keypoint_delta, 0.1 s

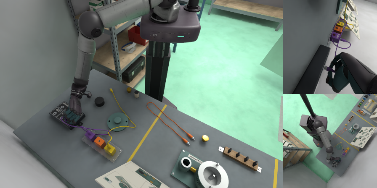R -390 703 397, -67 38 -64, 68 -4 -73, 1, tips 16 36 105, 18 58 108, 7 45 63, -10 44 55, -22 42 50. Base. Camera 752, 0 77 64, 100 0 0

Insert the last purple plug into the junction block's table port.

R502501502497500504503500498t501496501i500504499m500499500r500500500l500500500 B500500500
